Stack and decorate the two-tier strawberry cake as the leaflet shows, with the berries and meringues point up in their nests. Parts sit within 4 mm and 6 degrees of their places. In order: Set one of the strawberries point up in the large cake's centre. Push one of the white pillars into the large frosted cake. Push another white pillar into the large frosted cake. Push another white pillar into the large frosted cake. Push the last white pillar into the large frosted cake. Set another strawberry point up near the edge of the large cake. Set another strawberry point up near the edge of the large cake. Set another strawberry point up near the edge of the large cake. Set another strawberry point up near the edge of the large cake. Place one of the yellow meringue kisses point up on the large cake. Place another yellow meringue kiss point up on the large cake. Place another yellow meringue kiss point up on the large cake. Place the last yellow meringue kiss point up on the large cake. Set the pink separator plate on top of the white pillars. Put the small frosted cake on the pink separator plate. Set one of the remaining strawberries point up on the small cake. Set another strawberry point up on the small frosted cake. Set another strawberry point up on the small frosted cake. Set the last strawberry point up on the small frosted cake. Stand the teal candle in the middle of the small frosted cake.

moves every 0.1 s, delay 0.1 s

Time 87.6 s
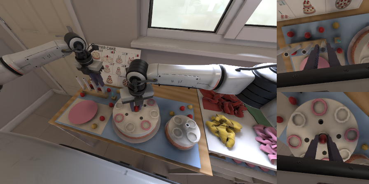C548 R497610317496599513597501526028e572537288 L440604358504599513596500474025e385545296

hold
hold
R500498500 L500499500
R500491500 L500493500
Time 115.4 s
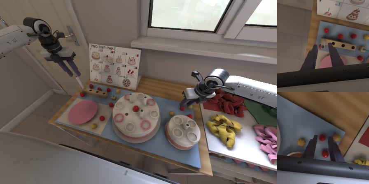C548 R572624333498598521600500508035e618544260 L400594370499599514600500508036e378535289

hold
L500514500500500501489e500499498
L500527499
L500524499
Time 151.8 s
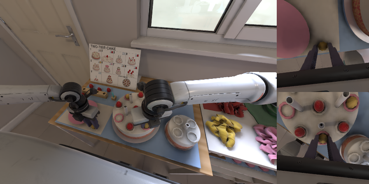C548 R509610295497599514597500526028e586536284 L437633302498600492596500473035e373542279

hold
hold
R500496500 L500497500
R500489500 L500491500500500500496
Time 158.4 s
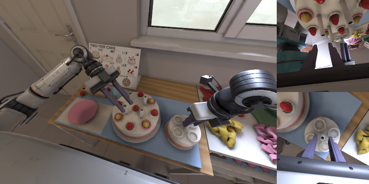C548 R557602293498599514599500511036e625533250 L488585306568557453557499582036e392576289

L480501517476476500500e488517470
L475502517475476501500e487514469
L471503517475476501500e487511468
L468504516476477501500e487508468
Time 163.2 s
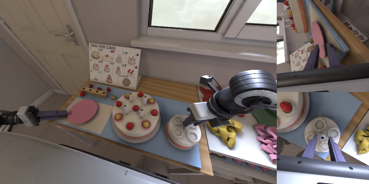C548 R557602293498599514599500511036e625533250 L393629319588537531465593488024e375577241

L509501503
L507501503
L504500502
L502500500
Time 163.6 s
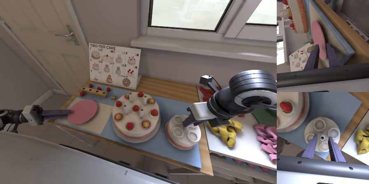C548 R557602293498599514599500511036e625533250 L396629321587538531465593488024e375578240

hold
L500500500500500500476
hold
hold
hold
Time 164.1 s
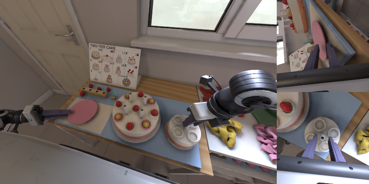C548 R557602293498599514599500511036e625533250 L396629321587538531465593488021e375578240

L500500500
hold
L500500500
L500496500501500497500
L500492500502500493500
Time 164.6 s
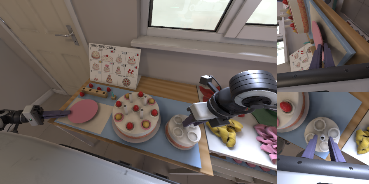C548 R557602293498599514599500511036e625533250 L396628321588536531466593488007e375578241

L500489500503500490500
L499486500504500489500
L499483500504500488500
L500480500505500487500
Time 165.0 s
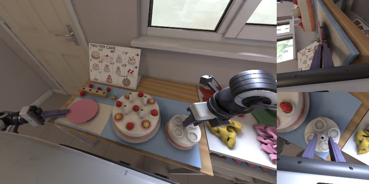C548 R557602293498599514599500511036e625533250 L396623320592521533481598493005e377581244

L500476500505500486500
L500475500504500487500
L500484500503500492500
L500494500
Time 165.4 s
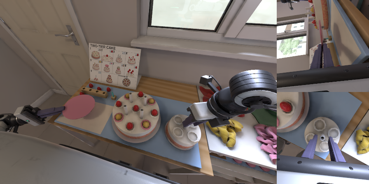C548 R557602293498599514599500511036e625533250 L396613320594501533499600499004e379583247

hold
hold
L509495499
L519490498
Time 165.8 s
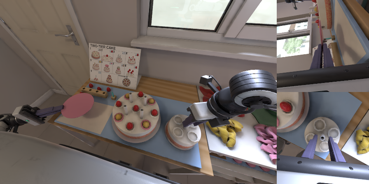C548 R557602293498599514599500511036e625533250 L396613320594500533500600500004e379583245

L527484497
L533480496
L539477496500501499500
L543476495
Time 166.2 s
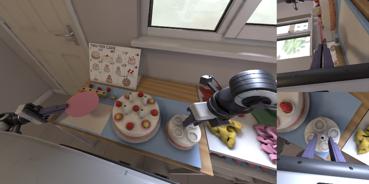C548 R557602293498599514599500511036e625533250 L409605319594501533499600500004e380584232

L545475495
L545476495e510505478
L546476495
L546477495
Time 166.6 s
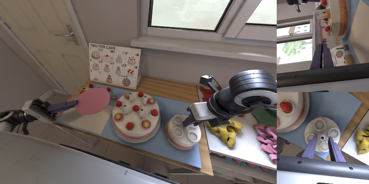C548 R557602293498599514599500511036e625533250 L429595317594501533499600500004e384585222

L546478494
L547479494
L547481495500501499500
L548482495
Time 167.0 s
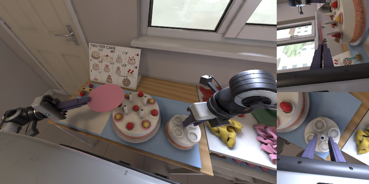C548 R557602293498599514599500511036e625533250 L449585315594500533500600500004e386585218

L549484495
L548488495
L544495496
L537503496
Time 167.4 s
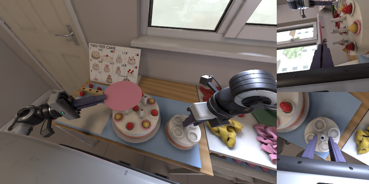C548 R557602293498599514599500511036e625533250 L470579313595500532500600500004e386586220

L525509498
L513513499501501500500
L505514500
L502512500
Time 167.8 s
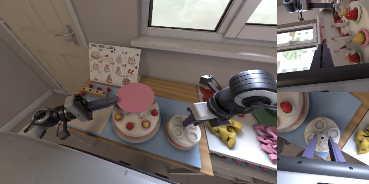C548 R557602293498599514599500511036e625533250 L479583312595499531500600500004e387589221

L501507500
hold
L500500500
hold
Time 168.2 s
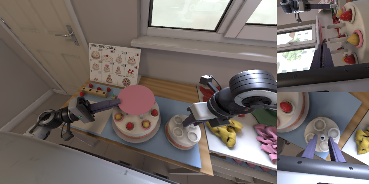C548 R557602293498599514599500511036e625533250 L480586312595500531500600500004e388589221

hold
L499502501499499499500
L498504502499498499500
L499504501
L500504500
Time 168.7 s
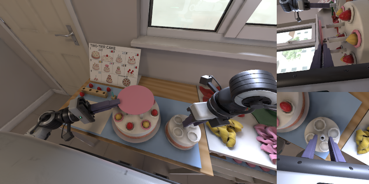C548 R557602293498599514599500511036e625533250 L479587312594500533501600499004e389590220

L500505500
L500505500
L500505500
L500506500
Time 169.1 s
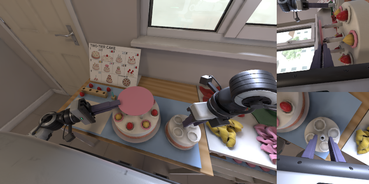C548 R557602293498599514599500511036e625533250 L479589312594500533501600499004e389590220

L500506500
L500506500
hold
hold
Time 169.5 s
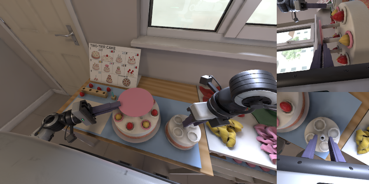C548 R557602293498599514599500511036e625533250 L479592312594499533501600500004e391591219

hold
L500500500500500500512
hold
hold
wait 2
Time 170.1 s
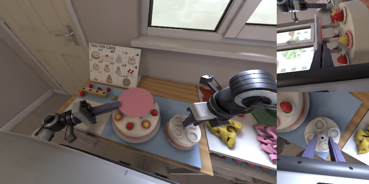C548 R557602293498599514599500511036e625533250 L479592312594499533501600500016e391591219

hold
L497500499
L492500497
L484500494
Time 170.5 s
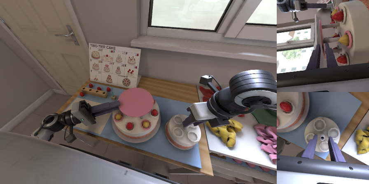C548 R557602293498599514599500511036e625533250 L478592312594499533501600500016e390590218

L476500492
L478499492503501502520
L490495496507503505500
L499495499511505507500
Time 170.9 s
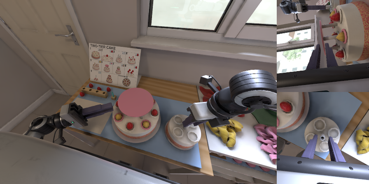C548 R557602293498599514599500511036e625533250 L470591309595501531497600504016e389587215

L502498501514506509500
L501501500514506510500
L500503500515506510500
L500503500515506509500
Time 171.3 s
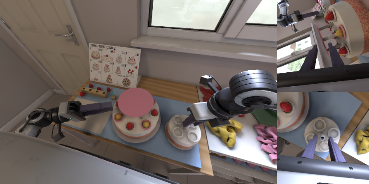C548 R557602293498599514599500511036e625533250 L470591309597509524484595526036e386587220

L500504501515507509500
L499504501515507509500
L498505502515507509500
L498505502515507509500
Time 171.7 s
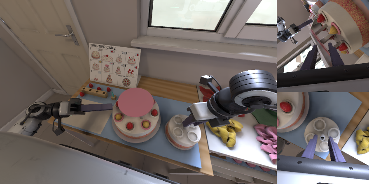C548 R557602293498599514599500511036e625533250 L470592309597517518477586546036e385587225

L498505501515508509500
L498505501515508509500
L497505502515508509500
L496505503514508508500
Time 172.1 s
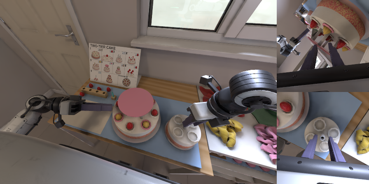C548 R557602293498599514599500511036e625533250 L469595310595528511473566570036e382586232

L496505503514509508500
L496505503515509508500
L495505503515509508500
L494504503514509508500
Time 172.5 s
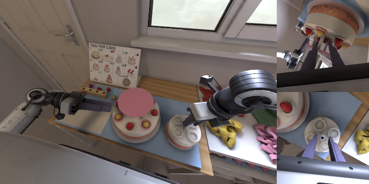C548 R557602293498599514599500511036e625533250 L467597311593537506476548584036e381585237

L494504504514509508500
L494504504514510508500
L494504505514510508500
L493504505514510507500
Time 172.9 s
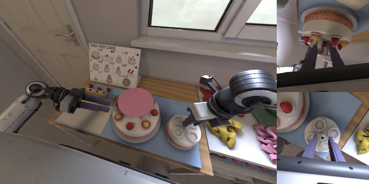C548 R557602293498599514599500511036e625533250 L464598313587549501486524596036e378582245

L493504505514511507500
L492503505514511507500
L492503506513511507500
L492503506513511508500
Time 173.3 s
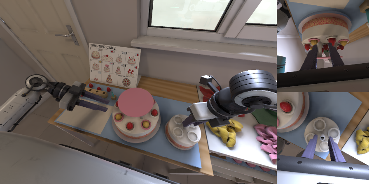C548 R557602293498599514599500511036e625533250 L461600316582558498501502600036e377579250

L492502507513511508500
L491502506513512507500
L490502507513512507500
L491501508513512507500
